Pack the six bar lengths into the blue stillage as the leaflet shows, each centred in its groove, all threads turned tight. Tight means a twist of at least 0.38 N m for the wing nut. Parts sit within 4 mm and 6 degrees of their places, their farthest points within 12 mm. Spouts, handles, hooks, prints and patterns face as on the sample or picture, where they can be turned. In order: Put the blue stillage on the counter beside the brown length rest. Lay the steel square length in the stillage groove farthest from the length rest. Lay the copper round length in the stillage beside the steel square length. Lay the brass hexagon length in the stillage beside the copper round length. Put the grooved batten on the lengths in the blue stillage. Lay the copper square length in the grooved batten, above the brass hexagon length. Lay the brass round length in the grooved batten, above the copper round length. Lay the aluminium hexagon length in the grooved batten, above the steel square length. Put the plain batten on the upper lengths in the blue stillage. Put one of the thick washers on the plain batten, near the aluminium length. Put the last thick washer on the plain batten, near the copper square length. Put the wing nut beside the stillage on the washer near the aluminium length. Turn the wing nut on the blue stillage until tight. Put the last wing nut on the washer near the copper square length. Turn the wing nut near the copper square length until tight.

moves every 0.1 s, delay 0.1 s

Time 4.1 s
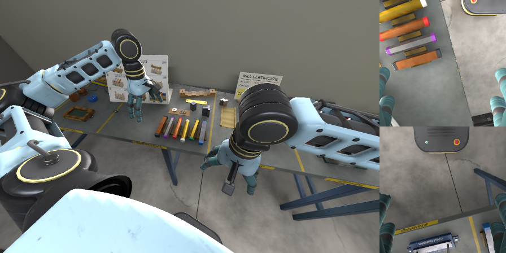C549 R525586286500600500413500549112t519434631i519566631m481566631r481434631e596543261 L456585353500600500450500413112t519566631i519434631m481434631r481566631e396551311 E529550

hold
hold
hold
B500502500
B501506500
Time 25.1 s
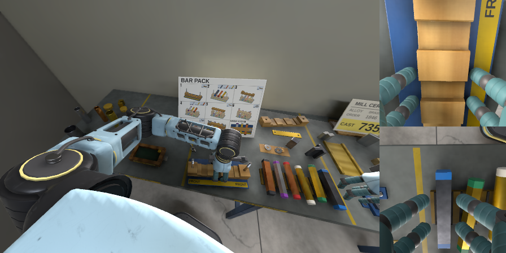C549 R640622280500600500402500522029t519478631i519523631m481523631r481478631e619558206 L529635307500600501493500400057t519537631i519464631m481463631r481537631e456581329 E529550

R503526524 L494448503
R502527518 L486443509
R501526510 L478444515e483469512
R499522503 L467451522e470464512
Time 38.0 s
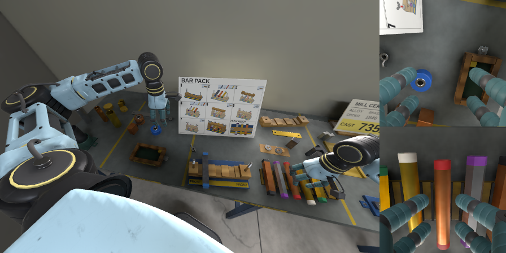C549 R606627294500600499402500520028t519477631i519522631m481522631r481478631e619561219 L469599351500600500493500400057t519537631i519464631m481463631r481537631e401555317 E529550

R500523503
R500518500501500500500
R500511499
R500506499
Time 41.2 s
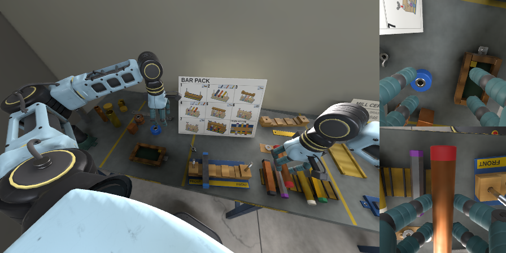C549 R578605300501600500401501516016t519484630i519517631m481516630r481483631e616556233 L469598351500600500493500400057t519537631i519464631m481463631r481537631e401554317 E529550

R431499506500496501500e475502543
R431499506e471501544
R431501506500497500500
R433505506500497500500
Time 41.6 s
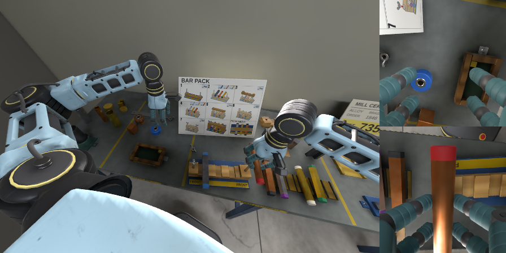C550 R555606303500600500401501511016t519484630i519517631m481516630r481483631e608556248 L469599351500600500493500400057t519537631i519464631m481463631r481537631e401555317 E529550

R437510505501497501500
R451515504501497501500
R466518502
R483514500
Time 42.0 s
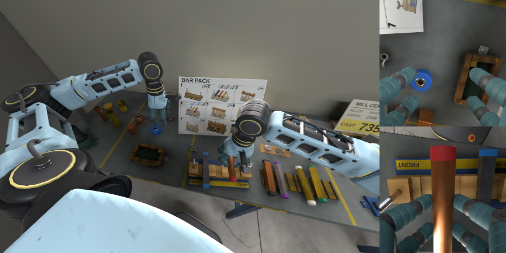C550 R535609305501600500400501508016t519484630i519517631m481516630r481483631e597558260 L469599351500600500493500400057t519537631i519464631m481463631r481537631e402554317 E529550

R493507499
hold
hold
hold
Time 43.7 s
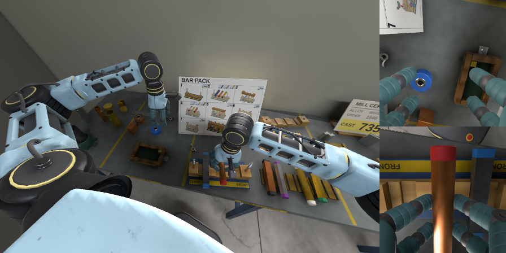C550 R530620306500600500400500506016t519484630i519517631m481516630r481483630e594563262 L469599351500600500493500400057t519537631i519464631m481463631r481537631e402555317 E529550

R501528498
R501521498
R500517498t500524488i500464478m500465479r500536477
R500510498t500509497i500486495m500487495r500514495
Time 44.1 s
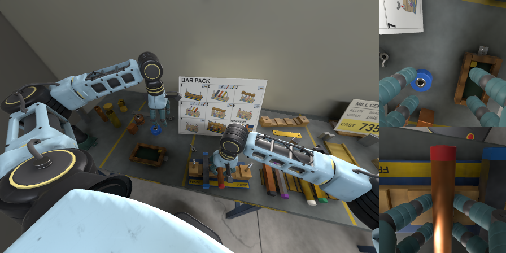C550 R531630306499600500400499506016t519484630i519517631m481516630r481483630e593568261 L469599351500600500493500400057t519537631i519464631m481463631r481537631e402555317 E529550

Rt500499500i500501500m500501500r500499500
Rt500497500i500503500m500503500r500497500
Rt500497500i500503500m500502500r500497500
hold
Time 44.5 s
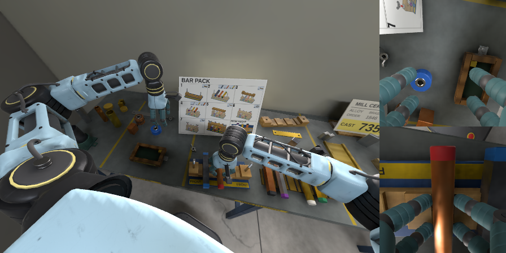C549 R530632306500600500400500506021t519482631i519519631m481519631r481482630e593569261 L470599351500600500493500400057t519537631i519464631m481463631r481537631e402555317 E529550

R501501499m500501500r500498500
Rt500498500r500497500e499496502
Ri500502500m500502500
hold
Rm500502500
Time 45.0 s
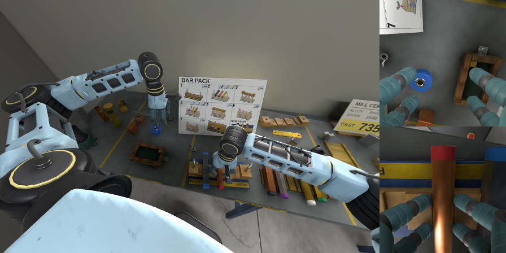C549 R530632306499600500400499506024t519480630i519520631m481519630r481480630e593568262 L470599351500600500493500400057t519537631i519464631m481463631r481537631e402555317 E529550

Rr500498501
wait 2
R501488499
R502474499m500499500
R506457498
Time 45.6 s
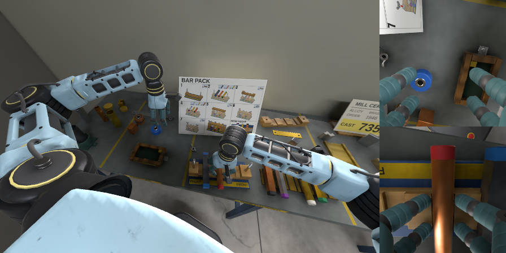C549 R531632306500600500400500506025t519480630i519521631m481521630r481479631e593567262 L470599351500600500493500400057t519537631i519464631m481463631r481537631e402555317 E529550

R512447496500501500500t500497500i500502500m500502500r500498500
R526447493500502500500
R541454490500503499500t500498501m500503501
R554467488500504499500
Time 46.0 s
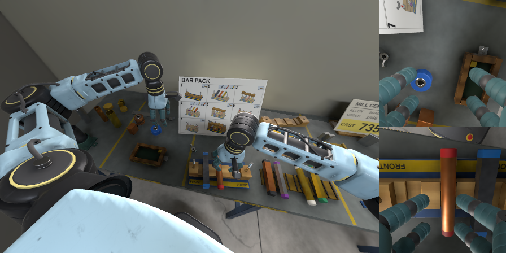C550 R534616305499600500400499507029t519477630i519523631m481522630r481477631e597561260 L470599351500600500493500400057t519537631i519464631m481463631r481537631e402555317 E529550

R562478486500505499500
R566488485499505500500
R568494485499505500500e531494454
R568498485499505500500e528493452
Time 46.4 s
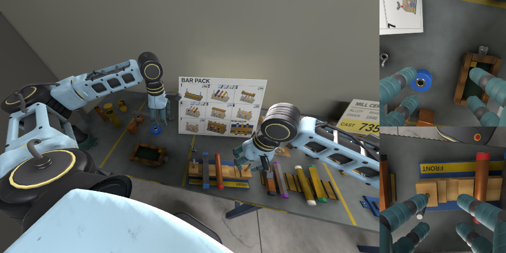C549 R552607301500600501401500511030t519477631i519523631m481524631r481476631e608557248 L469599351500600500493500400057t519537631i519464631m481463631r481537631e402555317 E529550

R568499485500505499500e523495453
R568500485500505499500t500499500e519497454
R568500485500505499500
R568500485500505499500
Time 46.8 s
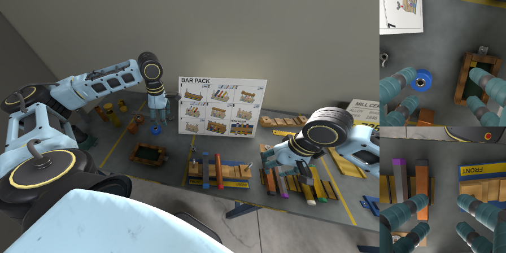C549 R575607297499600500401499517030t519477631i519523631m481524631r481476631e616555232 L469599351500600500493500400057t519537631i519464631m481463631r481537631e401555317 E529550

R568500485500506499500
R567500485500506499500
R567501485499505499500
R566504485500505499500
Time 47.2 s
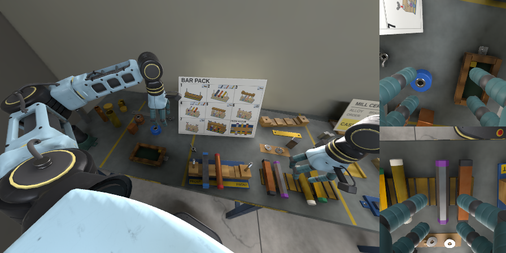C549 R597607292499600500403499523031t519476631i519523631m481524631r481476631e620555218 L469599351500600500493500400057t519537631i519464631m481463631r481537631e401555317 E529550

R565509486500505499500
R561518487500505499500
R554527488500504499500e500503490
R538532491500503499500e500503497
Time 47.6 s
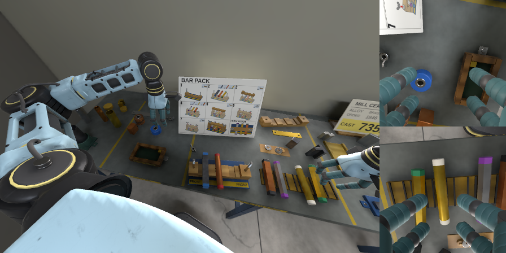C549 R619609287499600500404499528031t519476631i519523631m481524631r481476631e620555210 L469599351500600500493500400057t519537631i519464631m481463631r481537631e401555317 E529550

R523531494e500504500
R510522497
hold
hold
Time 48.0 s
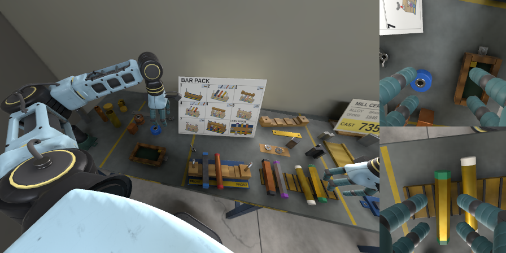C549 R629619285500600500405500531031t519476631i519523631m481524631r481476631e620556209 L469598351500600500493500400057t519537631i519464631m481463631r481537631e401555317 E529550

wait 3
R499500500
R498500500
hold
hold
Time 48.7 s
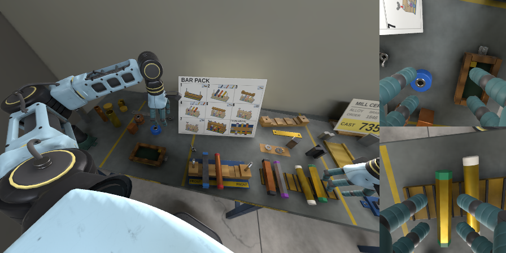C549 R629620285500600500405500531031t519476631i519523631m481524631r481476631e620557209 L469598351500600500493500400057t519537631i519464631m481463631r481537631e401554317 E529550

hold
R501507506499500498500
R503516513499500496500
R505526520498500495500
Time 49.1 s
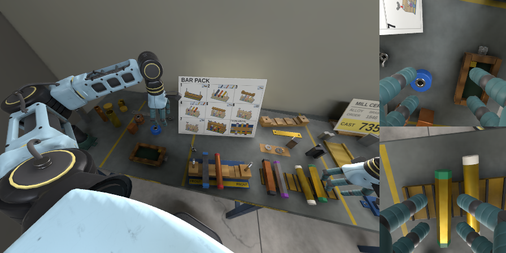C549 R629621286501600500405501531031t519476631i519523631m481524631r481476631e620557210 L469598351500600500493500400057t519537631i519464631m481463631r481537631e401555317 E529550

R506531523498500494500
R505532518498500495500
R503530510
R501525503
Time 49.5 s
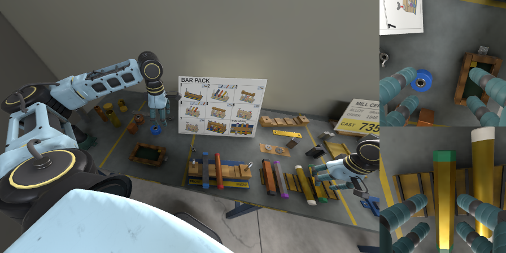C549 R631631293507600497405507531031t519476631i519523631m481524631r481476631e619560219 L469598351500600500493500400057t519537631i519464631m481463631r481537631e401554317 E529550

R500519499
R499512499
hold
R500503499
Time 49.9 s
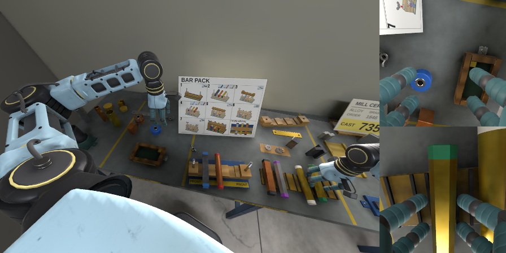C549 R631637294507600497405508531031t519476631i519523631m481523631r481476631e618563221 L469598351500600500493500400057t519537631i519464631m481463631r481537631e401554317 E529550

hold
Rt500506499i500496500m500496500r500505500
Rt500506500
hold
Rt500499500i500499501m500496501r500499500
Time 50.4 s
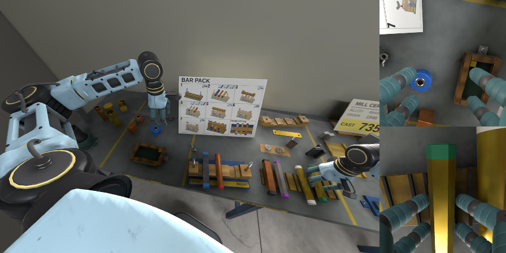C549 R631637294507600497405508531026t519479631i519521631m481521630r481478631e618563221 L470598351500600500493500400057t519537631i519464631m481463631r481537631e402555317 E529550

Ri500501501r500499500
Ri500501500
Rm500495500
Rt500502500i500498500m500499500r500502500
Rt500514495i500479492m500480492r500521492
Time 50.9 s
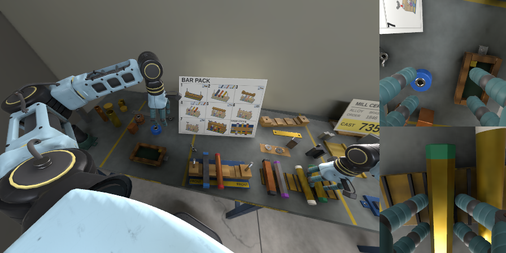C549 R631637294507600498405508530028t519477631i519521631m481520631r481477631e619563221 L470598351500600500493500400057t519537631i519464631m481463631r481537631e402555317 E529550

Rt500526488i500463480m500464480r500538480
Rt500533481i500455467m500455467r500546467
Rt500531483i500457469m500456469r500544469
hold
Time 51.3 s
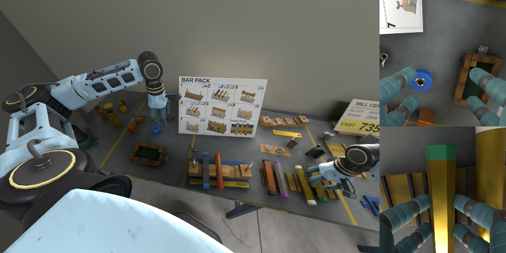C549 R631637294507600498405508530019t519481630i519517630m481518630r481482630e619563221 L470598351500600500493500400057t519537631i519464631m481463631r481537631e402555317 E529550

hold
R503490498
R502476498
R501456498
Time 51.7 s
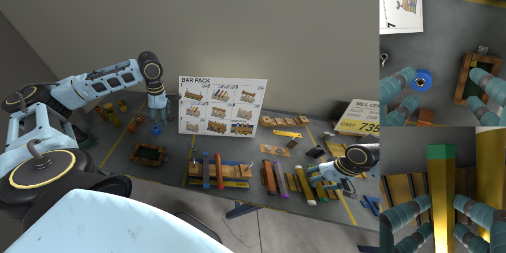C549 R631636294507600497405508530018t519482629i519517630m481518630r481483630e618563221 L469598351500600500493500400057t519537631i519464631m481463631r481537631e402554317 E529550

R495440499
R484433500500499500500
R472435502500498500500e502479499
R458446505500497501500e500484505
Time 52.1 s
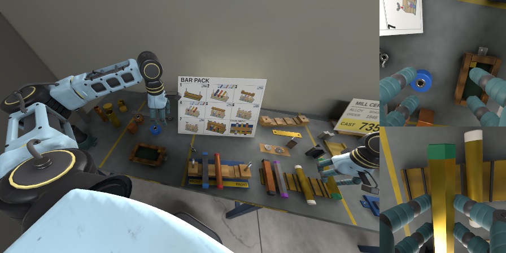C549 R629619294507600497405508530018t519482629i519517630m481517630r481483630e619558219 L469598351500600500493500400057t519537631i519464631m481463631r481537631e401554317 E529550

R447459506500496501500e499488510
R438473507500495502500e498492513
R433484507501494502500
R431491507501494502500
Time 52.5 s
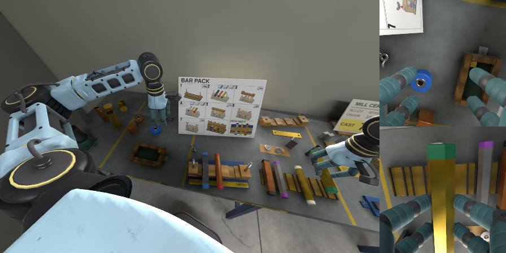C549 R612607296507600498404507526018t519482629i519517630m481517630r481483630e619554220 L469599351500600500493500400057t519537631i519464631m481463631r481537631e401554317 E529550

R430494507501494502500
R430496507500495503500
R431497507500495503500
R431498507500495503500e487500535
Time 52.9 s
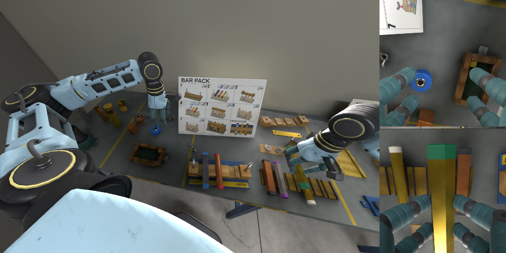C549 R589606299505600499402505520018t519482629i519517630m481517630r481483630e617555228 L469599351500600500493500400057t519537631i519464631m481463631r481537631e401555317 E529550

R431498507501494502500
R431499507501494502500
R431500507501494502500
R433505506500495503500
